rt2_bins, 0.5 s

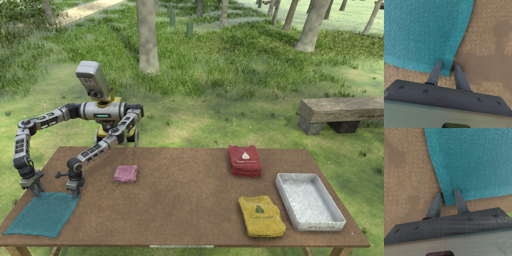R 579 -254 755, 9 18 -98, 99 -6 8, 31. L 594 -47 756, 7 -18 -98, -99 6 -8, 32. Base. Camera 1523 551 1803, -84 3 -54, 3 100 2

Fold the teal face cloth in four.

0 131 128 128 127 127 128 217 131 128 129 128 128 128 229 128 128 128
